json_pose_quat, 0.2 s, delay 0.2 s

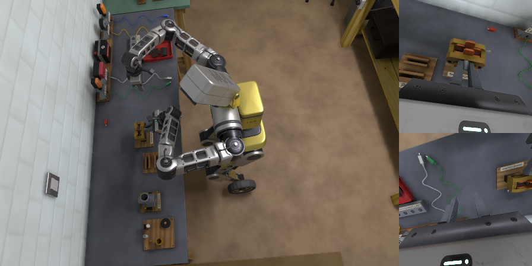R 433 -223 201, 1 1 -100, 8 100 1, 36. L 443 -18 108, 75 -6 -65, -9 -100 -1, 13. Base. Camera 157 660 1505, 2 -40 -92, -98 15 -9
{"right": {"position": [0.433, -0.223, 0.201], "rotation": [0.002, 0.042, 0.999, 0.005], "gripper": 0.036}, "left": {"position": [0.443, -0.018, 0.108], "rotation": [0.016, 0.908, -0.041, 0.416], "gripper": 0.013}, "base": [0.000, 0.000, 0.000]}

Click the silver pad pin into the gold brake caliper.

{"right": {"position": [0.434, -0.224, 0.200], "rotation": [0.001, 0.042, 0.999, 0.005]}, "left": {"position": [0.445, -0.019, 0.108], "rotation": [0.017, 0.907, -0.041, 0.420], "gripper": 0.029}}
